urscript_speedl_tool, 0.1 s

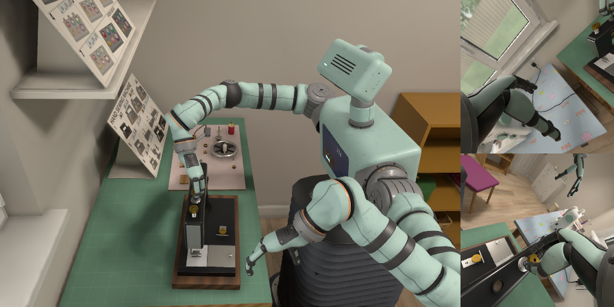R -73 701 775, 0 100 0, 35 0 -94, 15, tips 13 24 104, 20 51 105, 5 54 105. L 107 623 473, 0 100 0, 98 0 18, 81, tips 13 10 103, 18 -89 104, 3 -90 105. Base. Camera 966, 2 59 81, 100 -3 0

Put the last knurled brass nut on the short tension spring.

speedl(in_tool([0.000, 0.000, 0.020, 0.00, 0.00, 0.00]), a=5) # right
rq_move(255) # right
set_thumb([0.000, 0.000, 0.000]) # right
set_index([0.000, 0.000, 0.000]) # right
set_middle([0.000, 0.000, 0.000]) # right
speedl(in_tool([0.000, 0.000, 0.000, 0.00, 0.00, 0.00]), a=5) # left
rq_move(0) # left
set_thumb([0.000, 0.000, 0.000]) # left
set_index([0.000, 0.000, 0.000]) # left
set_middle([0.000, 0.000, 0.000]) # left
set_base([0.000, 0.000, 0.00])
